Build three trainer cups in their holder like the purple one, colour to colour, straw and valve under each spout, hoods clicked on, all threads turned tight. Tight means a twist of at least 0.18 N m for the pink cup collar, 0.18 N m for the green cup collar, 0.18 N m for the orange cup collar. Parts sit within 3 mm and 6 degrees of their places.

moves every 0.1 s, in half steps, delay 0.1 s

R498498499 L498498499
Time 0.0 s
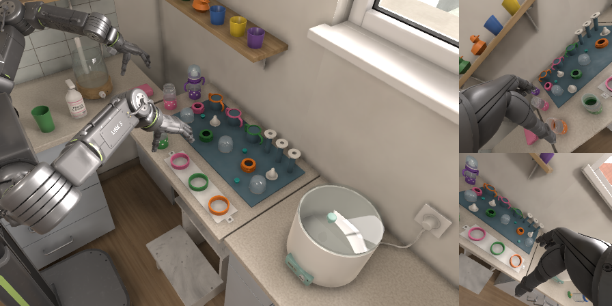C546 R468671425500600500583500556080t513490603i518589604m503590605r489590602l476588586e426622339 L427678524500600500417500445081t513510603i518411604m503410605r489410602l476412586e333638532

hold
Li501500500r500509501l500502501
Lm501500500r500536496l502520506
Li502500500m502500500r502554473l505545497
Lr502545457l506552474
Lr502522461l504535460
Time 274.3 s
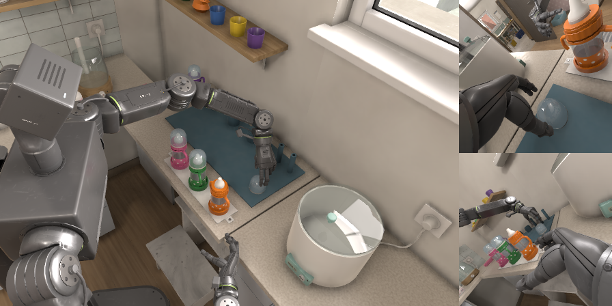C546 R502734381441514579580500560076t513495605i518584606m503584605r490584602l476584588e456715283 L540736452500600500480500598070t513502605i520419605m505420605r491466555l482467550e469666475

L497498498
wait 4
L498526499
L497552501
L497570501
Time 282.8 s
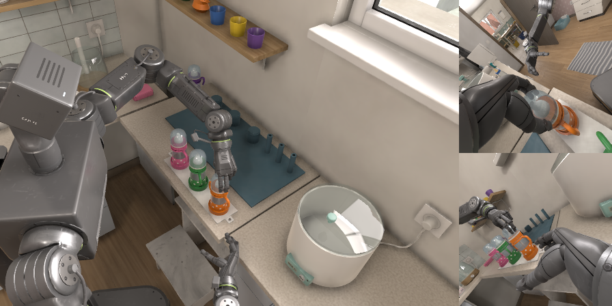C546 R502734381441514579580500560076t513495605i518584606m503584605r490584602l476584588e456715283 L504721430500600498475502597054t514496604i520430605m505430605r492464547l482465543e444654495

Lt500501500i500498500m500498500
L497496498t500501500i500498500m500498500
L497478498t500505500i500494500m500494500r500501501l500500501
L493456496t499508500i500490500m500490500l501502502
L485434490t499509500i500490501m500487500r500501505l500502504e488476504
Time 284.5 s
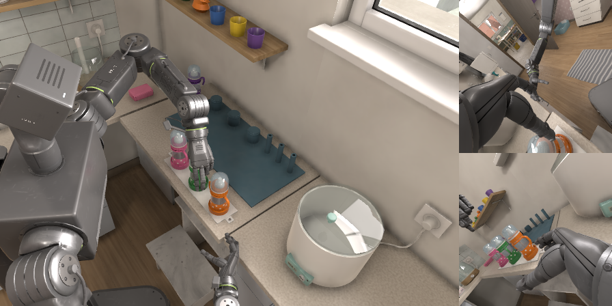C546 R502734381441514579580500560076t513495605i518584606m503584605r490584602l476584588e456715283 L486697417500600498474502597081t513507604i520414605m506414605r492466555l482467550e435646497

hold
L497504522500496500500t500496500i500501500m500502500
L497508548500494500500t500495500i500503500m500505500
L495514580500488500500i500503500
L494520599503486499500t500499500i500502500m499500500
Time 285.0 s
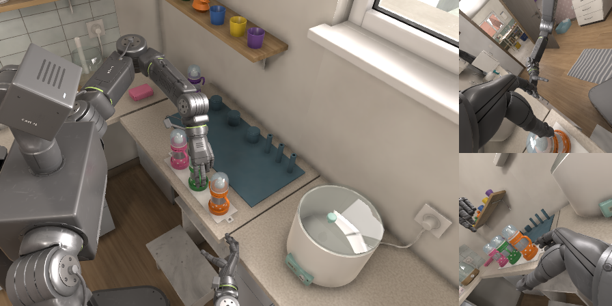C546 R502734381441514579580500560076t513495605i518584606m503584605r490584602l476584588e456715283 L486698421500600498472502596074t513503604i520417606m506417605r492466556l482467550e432647498

L494522614503484499500t500492501i500503500m500503500r500500499l500500499
L497524618503484499500t500499500i500502500m500501500r499500500l501500500
L496524615503484499500r499500500
L496526608504484501500r500500501
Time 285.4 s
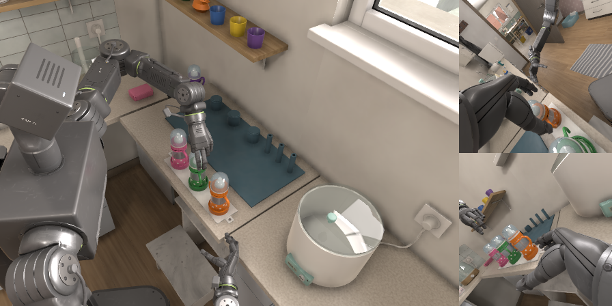C546 R502734382441514579580500560076t513495605i518584606m503584605r490584602l476584588e456715283 L485702443500600498462502593068t513500605i520420606m505419605r491466555l482467550e414655502

L495532588504486501500
L496536564503488502500t500501500
L497528537
L497514515502496501500r500500499
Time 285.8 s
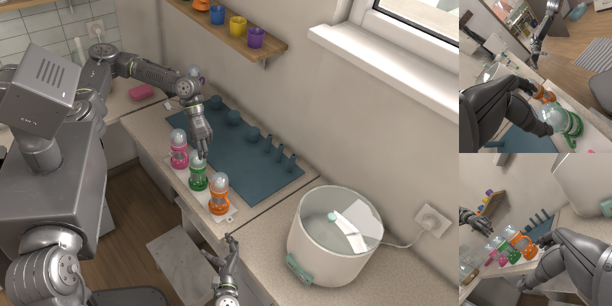C546 R502734382441514579580500560076t513495605i518584606m503584605r490584602l476584588e456715283 L485707455500600499456501590070t513502604i520420606m505419605r492466556l483467550e408658502

hold
hold
hold
L498498499
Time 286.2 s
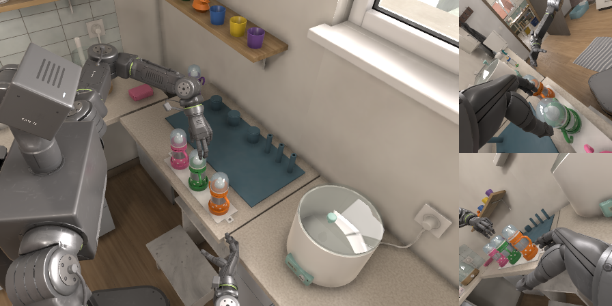C546 R502734382441514579580500560076t513495605i518584606m503584605r490584602l476584588e456715283 L485709456500600500455500589070t513502604i520420606m505419605r492466555l483467550e407658502

L498502499
L501526498
L499550497
L499564497501500498500
L498562499
